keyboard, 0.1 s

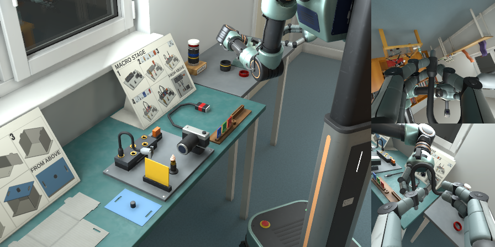R 416 708 1749, -97 24 4, -7 -41 91, 30, tips 0 -24 146, 12 23 146, -12 23 147. L 372 776 1722, 87 46 17, 1 -37 93, 10, tips 0 14 145, 12 -14 146, -12 -13 146. Base. Camera 1744, 0 55 84, 100 0 0

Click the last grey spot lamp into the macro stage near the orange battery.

L> a3 f1 s2 j1 x10
